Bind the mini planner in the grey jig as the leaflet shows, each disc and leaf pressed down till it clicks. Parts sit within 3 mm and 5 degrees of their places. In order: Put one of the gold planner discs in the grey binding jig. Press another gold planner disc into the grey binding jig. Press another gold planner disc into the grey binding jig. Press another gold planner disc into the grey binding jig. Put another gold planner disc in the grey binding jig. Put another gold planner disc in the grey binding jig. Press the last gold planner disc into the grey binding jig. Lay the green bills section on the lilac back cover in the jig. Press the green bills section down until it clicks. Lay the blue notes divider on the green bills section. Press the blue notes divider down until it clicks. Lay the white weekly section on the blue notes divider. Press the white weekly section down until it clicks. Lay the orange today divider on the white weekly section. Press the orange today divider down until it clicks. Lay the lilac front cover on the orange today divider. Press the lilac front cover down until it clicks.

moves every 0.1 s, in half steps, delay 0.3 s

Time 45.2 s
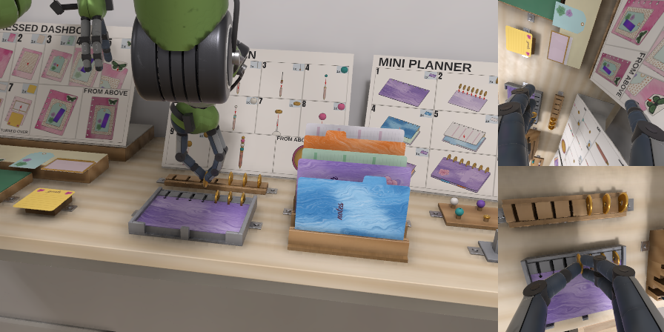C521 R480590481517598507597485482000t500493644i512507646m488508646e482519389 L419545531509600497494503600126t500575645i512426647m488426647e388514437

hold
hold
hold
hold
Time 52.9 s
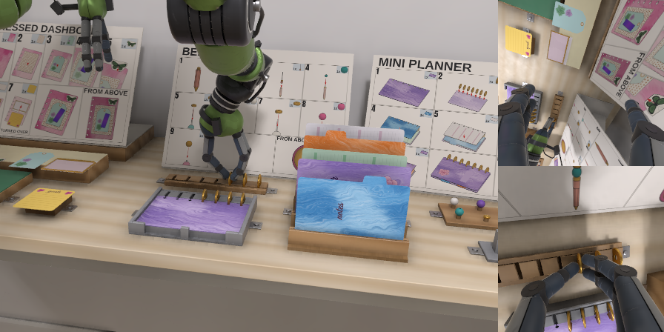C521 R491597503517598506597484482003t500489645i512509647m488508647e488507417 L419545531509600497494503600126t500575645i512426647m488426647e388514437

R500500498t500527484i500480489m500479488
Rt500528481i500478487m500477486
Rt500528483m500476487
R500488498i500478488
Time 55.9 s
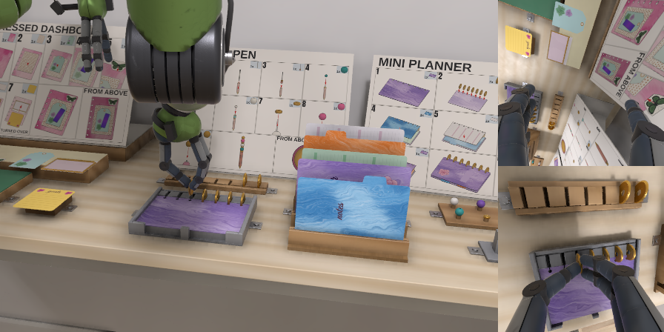C521 R473593480521598505597480484000t500492644i512507646m488506647e480519389 L419545531509600497494503600126t500575645i512426647m488426647e388514437

R502522498
R504524497t500525486i500477487m500475486
Rt500525485i500477488m500476487
hold
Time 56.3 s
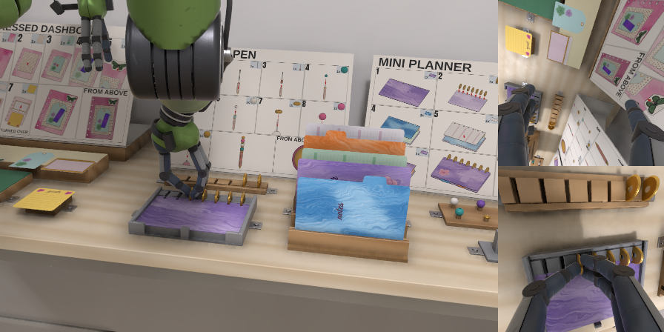C521 R473598480524597505596477485000t500493643i512507646m488507646e480519390 L419545531509600497494503600126t500575645i512426647m488426647e388513437

R504514497
R503502495
R503494495
R501488496
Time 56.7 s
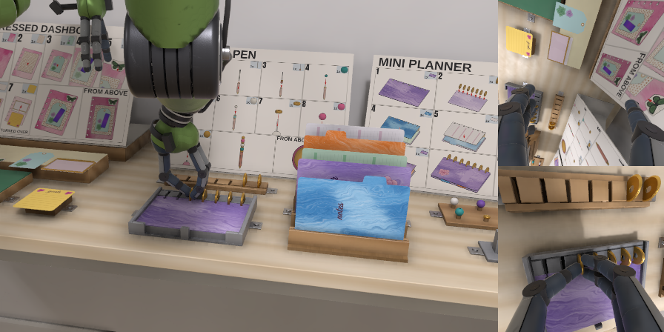C521 R473598480524597505596477485000t500494642i512508646m488508646e480519391 L419545531509600497494503600126t500575645i512426647m488426647e389513437

hold
hold
hold
hold
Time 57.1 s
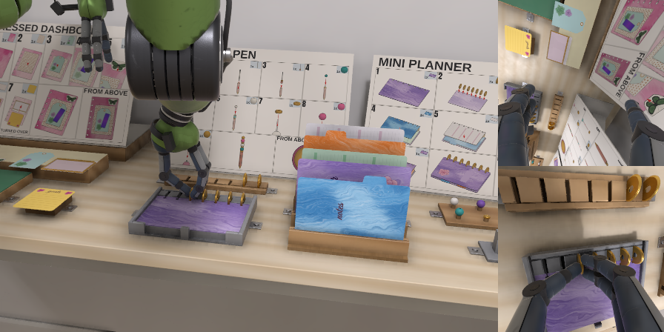C521 R473598480524597504596477485000t500493643i512508646m488508646e480519390 L419545532509600497494503600126t500575645i512426647m488426647e388514437

hold
hold
hold
hold
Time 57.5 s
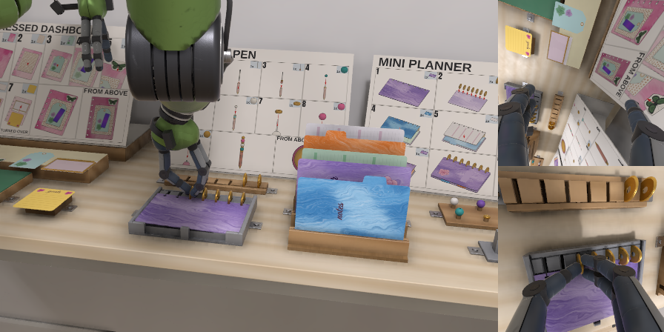C521 R473597480524597505596477485000t500493643i512508646m488508646e480519390 L419545531509600497494503600126t500575645i512426647m488426647e388514437

R500504498
R500510498t500520489i500482491m500481491
R500510498t500507497i500494498m500493498
Rt500499500i500501500m500501500
R502504498t500498500i500502500m500502500
Rt500497500i500503500m500503500
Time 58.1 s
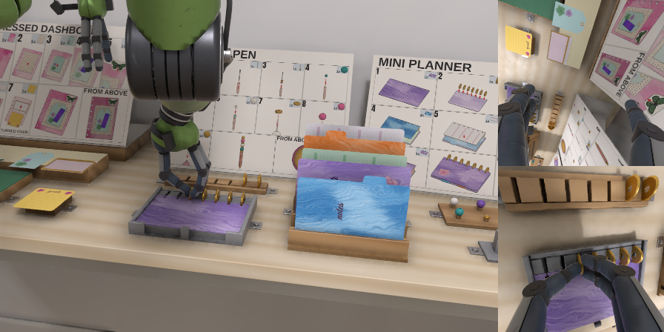C521 R473598480524597505596477485000t500493643i512508646m488508647e480519390 L419545531509600497494503600126t500575645i512426647m488426647e388514437

Rt500497500m500502499
Rt500496501i500502500
Rt500496501
Rt500496501m500501500
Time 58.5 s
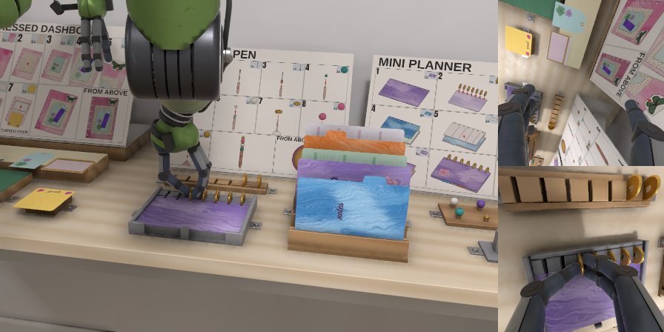C521 R473598480524597505596477485003t500491642i512511647m488511647e480519390 L419545531509600497494503600126t500575645i512426647m488426647e388514437

R502494498t500496501
R502482502t500496502
R515466513t500496502
R534454528500500502500t500499501i500501499m500502500
R560460550501502504500i500502500
R582472570501502506500t500500501
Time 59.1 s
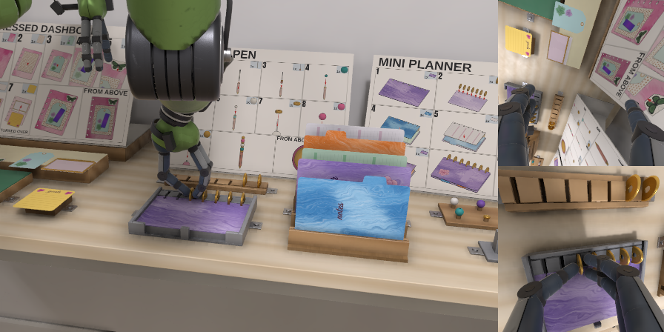C521 R473597480524597505596477485008t500488643i512513647m488512646e480519390 L419545531509600497494503600126t500575645i512426647m488426647e388514437

R600488585501502508500t500499501
R607496592504502509500
R594498578504502509500
R572498558t500499500
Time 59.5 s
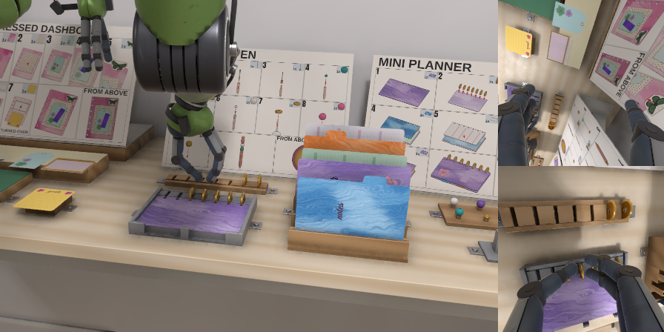C521 R481591486522597505596479485010t500486644i512514646m488514646e482517396 L419545531509600497494503600126t500575645i512426647m488426647e388514437

R542498531501502504500
hold
hold
hold
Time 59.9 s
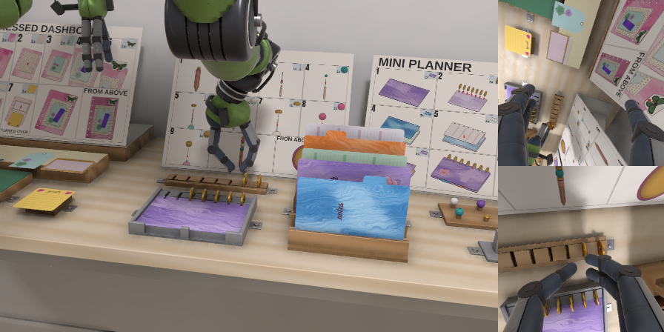C521 R496591500517598506597484483012t500485645i512514647m488514646e489510411 L419545532509600497494503600126t500575645i512426647m488426647e388514437

hold
hold
hold
R500504498
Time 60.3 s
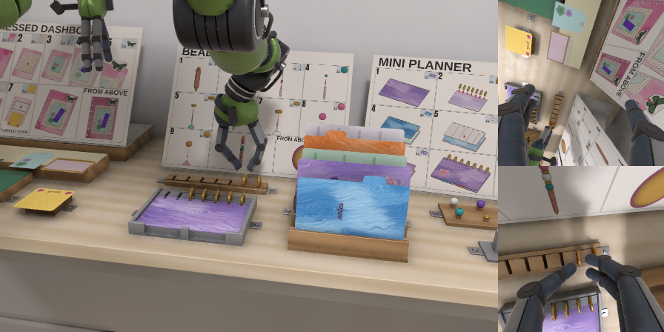C521 R499591502517598506597485483012t500485645i512514647m488514646e490509414 L419545531509600497494503600126t500575645i512426647m488426647e388514437

R500510498
R500520498502500500500
R500528498
R502528498
R502522498
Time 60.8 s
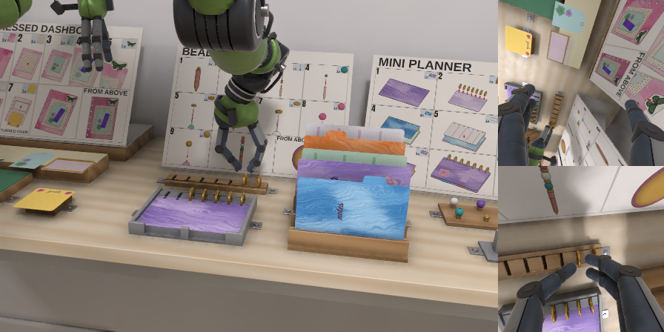C521 R499592502517598506597485483012t500485645i512514647m488514646e490508414 L419545531509600497494503600126t500575645i512426647m488426647e388514437

hold
hold
hold
Rt500503500i500496500m500497500
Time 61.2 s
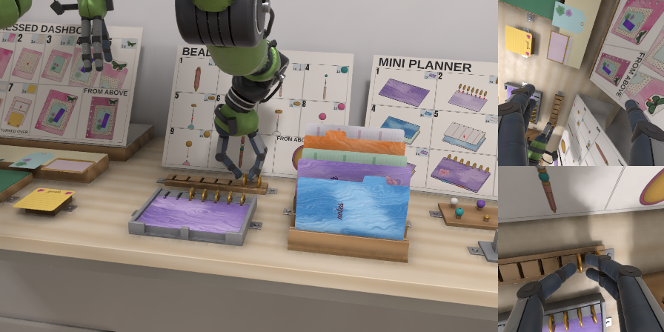C521 R499597502517598506597485483012t500485645i512514647m488514646e491507416 L419545531509600497494503600126t500575645i512426647m488426647e388514437

Rt500504500i500495500m500496500
Ri500495500
Rt500504500i500495499m500496500
Rt500504500i500495500m500496500
Rt500504500i500495500m500496500
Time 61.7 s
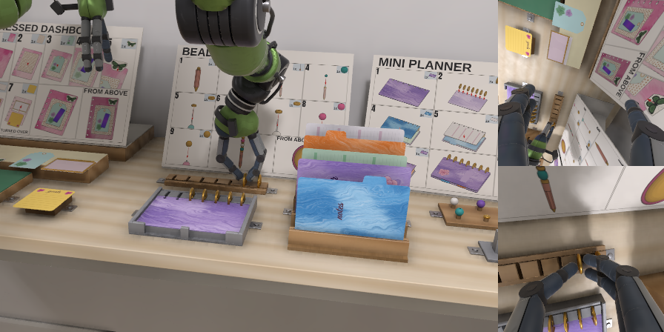C521 R499597502517598506597485483007t500488645i512511647m488511646e491507416 L419545531509600497494503600126t500575645i512426647m488426647e388514437

Rt500501500i500499500m500499500
Rt500511494i500491495m500492496
Rt500522487i500483490m500483491
R500500498t500528481i500477486m500477487
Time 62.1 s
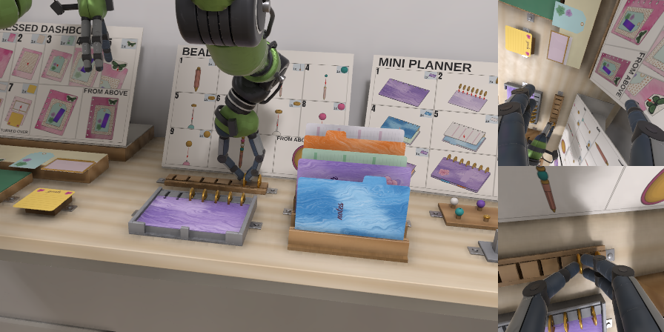C521 R499597502517598506597485483001t500490646i512508647m488509647e491507416 L419545531509600497494503600126t500575645i512426647m488426647e388514437

R500498498t500526483i500477487m500478488
R498488498
R495478497
R486460488
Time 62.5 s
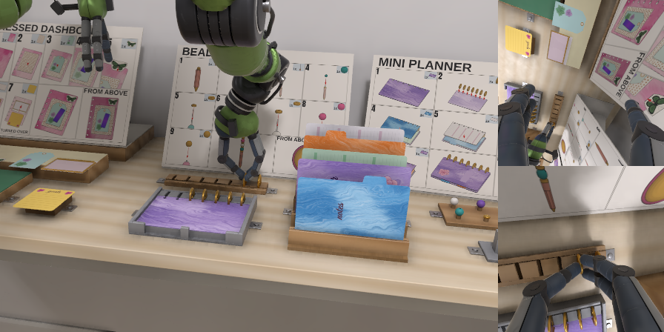C521 R499597502517598506597484483000t500493644i512507646m488508646e491507416 L419545531509600497494503600126t500575645i512426647m488426647e388514437

R470448479
R439450459
R411462439
R392478425
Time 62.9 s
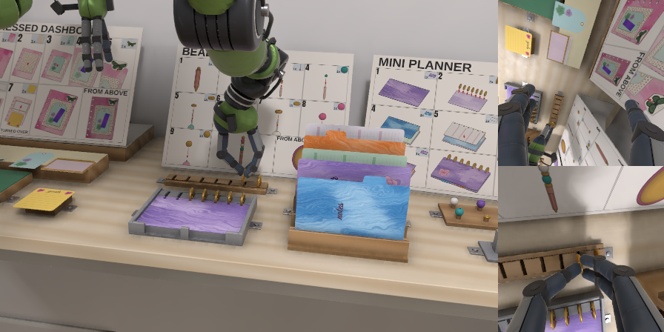C521 R498593501517598506597485483000t500493643i512507646m488508646e490508414 L419545532509600497494503600126t500575645i512426647m488426647e388514437

R383490418
R387506422
R400516431
R427522449
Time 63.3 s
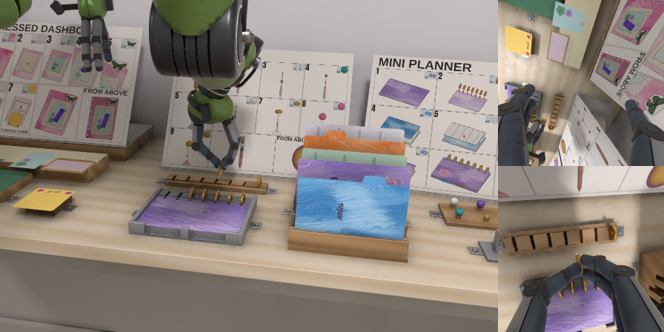C521 R484588492517598507597484483000t500493643i512507646m488508646e485515402 L419545531509600497494503600126t500575645i512426647m488426647e388514437

R453522468t500524485m500477487
R478516482
hold
hold
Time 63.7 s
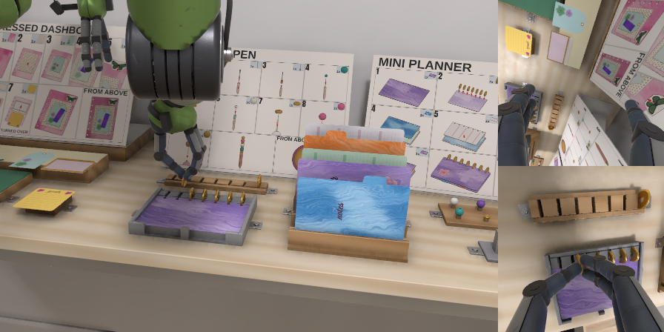C521 R469590482517598506597484483000t500493643i512507646m488508646e480519390 L419545531509600497494503600126t500575645i512426647m488426647e388514437

hold
hold
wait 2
R498500500499498494500
R498502500498496488500
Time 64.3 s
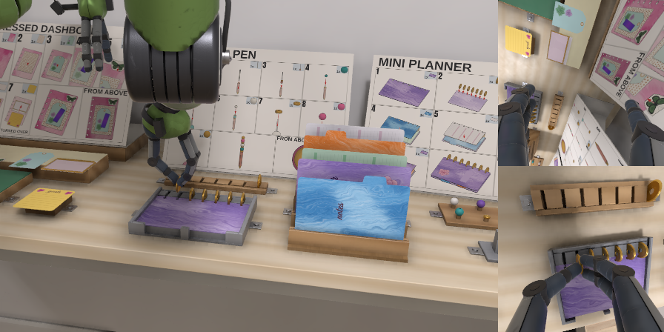C521 R467592481517598506597485483000t500493643i512507646m488508646e480519389 L419545531509600497494503600126t500575645i512426647m488426647e388514437

R496508501495494483500
R496514501494494479500
R496524501495494483500
R498532498
R502534498
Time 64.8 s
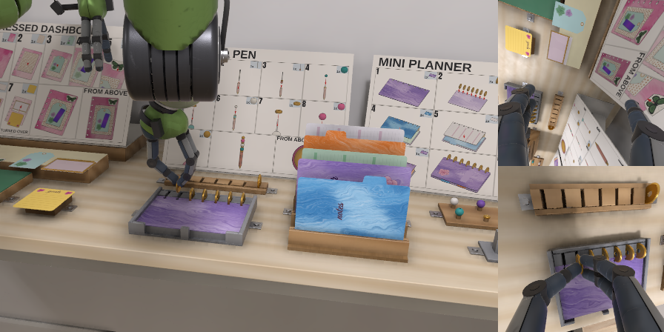C521 R467592481522597505597479485000t500493643i512507646m488508646e479519390 L419545531509600497494503600126t500575645i512426647m488426647e388514437

R502532498t500524486i500476486
R502524498
R504522499
R504522499t500525485i500477488m500478489
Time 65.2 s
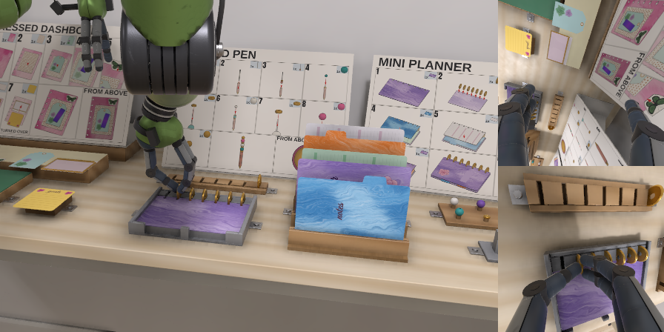C521 R466597481529596504595472487000t500493643i512507646m488507646e478518393 L419545532509600497494503600126t500575645i512426647m488426647e388514437

R504520499
R504512497
R502502498
R502494498
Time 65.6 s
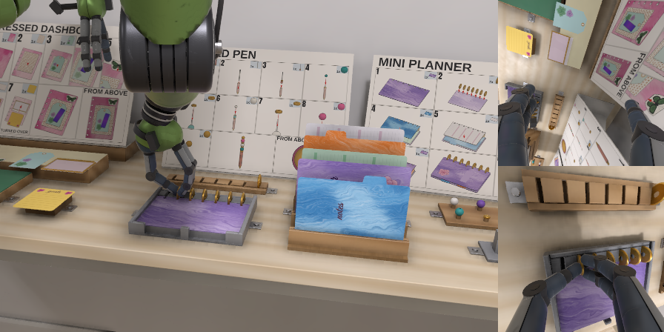C521 R466598481529596504595472487000t500494643i512508646m488508646e477518394 L419545531509600497494503600126t500575645i512426647m488426647e388513437

R502488498
R500488498
hold
hold
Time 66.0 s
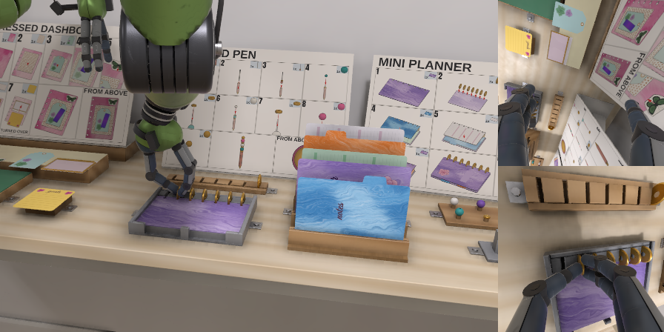C521 R466598481529596504595472488000t500494643i512509646m488509646e477518394 L419545532509600497494503600126t500575645i512426647m488426647e389513437

hold
R500496498
hold
hold
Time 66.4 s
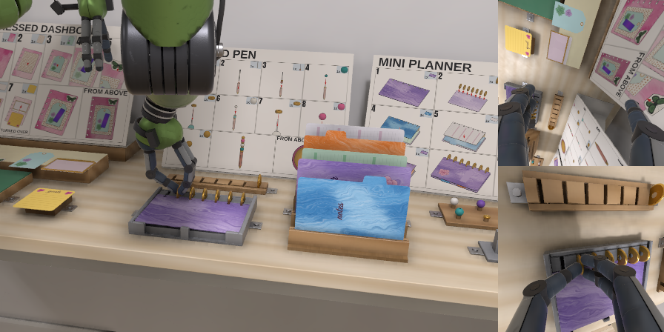C521 R466597481529596504595472488000t500494643i512508646m488508646e477518393 L419545532509600497494503600126t500575645i512426647m488426647e388514437

R500498498500500498500
hold
hold
hold
R500506498
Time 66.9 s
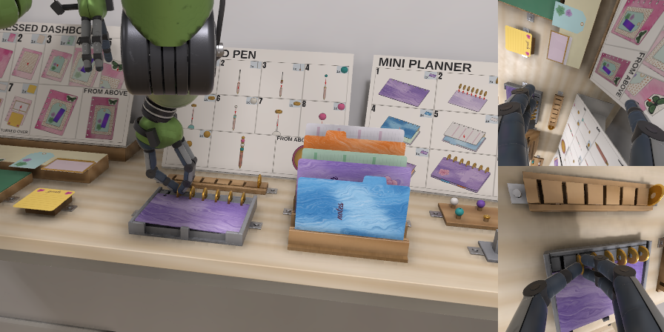C521 R466596481529596504595472488000t500494643i512508646m488508646e477518393 L419545532509600497494503600126t500575645i512426647m488426647e388514437

R500512498t500519489i500482491m500483491
Rt500507497i500494498m500494498
Rt500499500i500501500m500501500
Rt500498500i500502500m500502500
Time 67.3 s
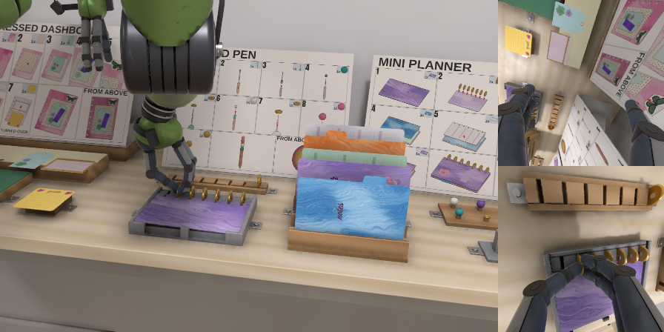C521 R466597481530595503595471488000t500494643i512508646m488508646e477518393 L419545531509600497494503600126t500575645i512426647m488426647e388514437

Rt500497500i500503500m500503500
Rt500497500
hold
Rt500497501
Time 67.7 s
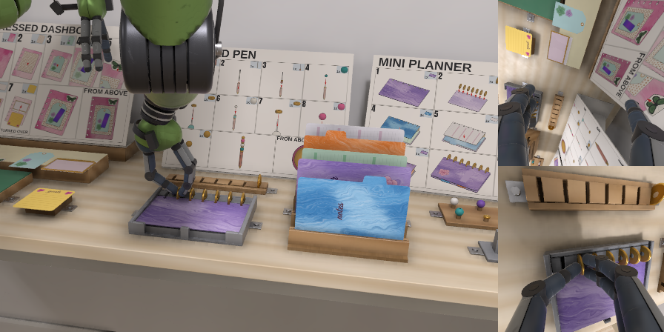C521 R466598481530595503595471488002t500492643i512511647m488511647e477518394 L419545531509600497494503600126t500575645i512426647m488426647e388514437

Rt500496501
R502492498
R504482501
R516468507500500502500t500497501
R534458516t500499502i500501500m500501500
R562460529501502506500t500499502i500502500m500502500
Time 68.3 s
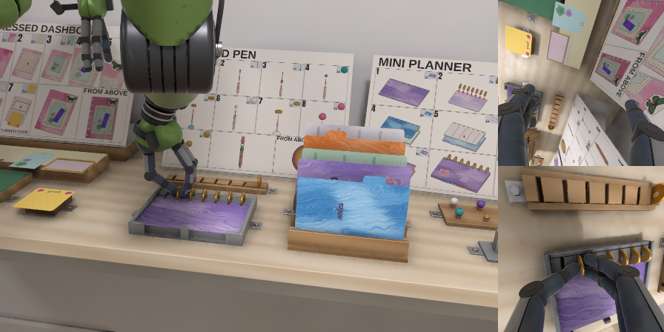C521 R466598481530595503595471488006t500490643i512513647m488513647e477518394 L419545531509600497494503600126t500575645i512426647m488426647e388514437

R591470542501502508500
R621484557504504509500
R636494562504506511500t500499500
R641500565505506513500
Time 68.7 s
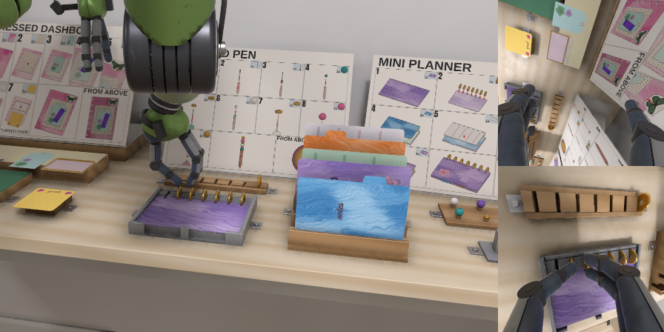C521 R470592483528596504595472488013t500484646i512513647m488513647e479518394 L419545531509600497494503600126t500575645i512426647m488426647e388514437

R636500562505506513500
R609500549504504509500
R577498532503502507500
R544498516
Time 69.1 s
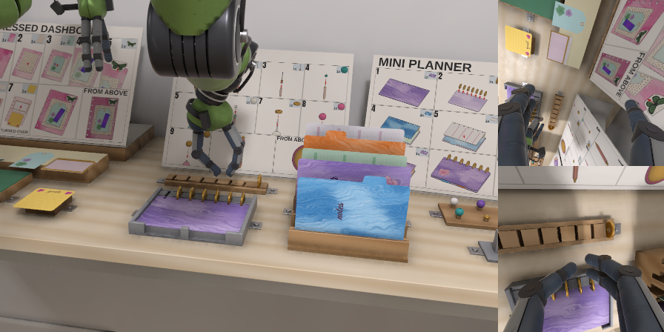C521 R491591493522597505597479484012t500485645i512514647m488514647e485514404 L419545532509600497494503600126t500575645i512426647m488426647e388514437

hold
hold
hold
hold
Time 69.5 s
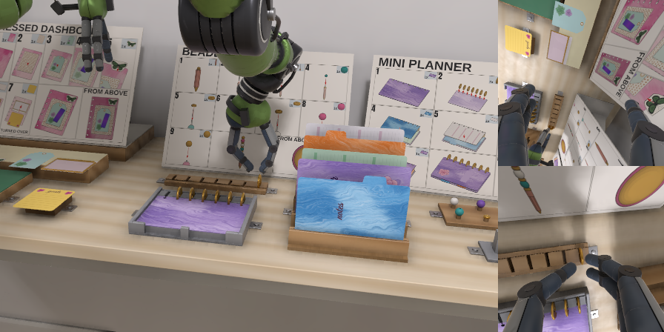C521 R506591500517598506597484483013t500485645i512515647m488514647e493509413 L419545532509600497494503600126t500575645i512426647m488426647e388514437

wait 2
R500504498
R498510498
R498520498500502500500
R498528498
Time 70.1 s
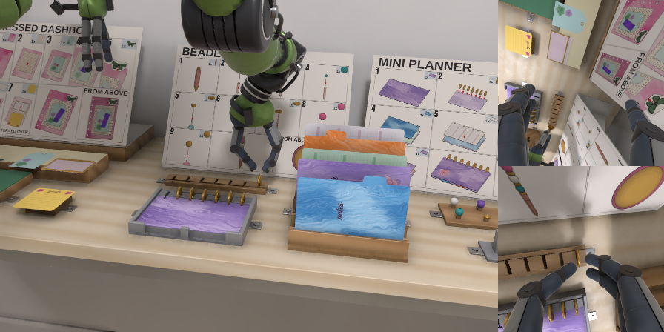C521 R506591501517598506597485483013t500485645i512515647m488514647e493509413 L419545531509600497494503600126t500575645i512426647m488426647e388514437

R500528498
R500522498t500504500i500495500m500496500
R500514498t500505500i500494500m500495500
Rt500505500m500495500
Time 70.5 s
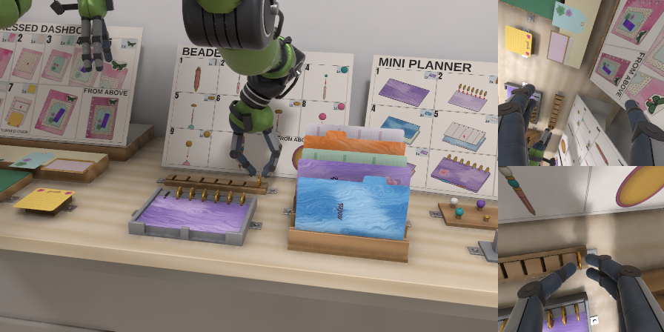C521 R506595501517598506597484482013t500485645i512515647m488514647e493508415 L419545531509600497494503600126t500575645i512426647m488426647e388514437

Rt500505500i500494500m500494500
Rt500505500i500494500m500495500
Rt500501499i500498499m500499499
Rt500512494i500491495m500491495
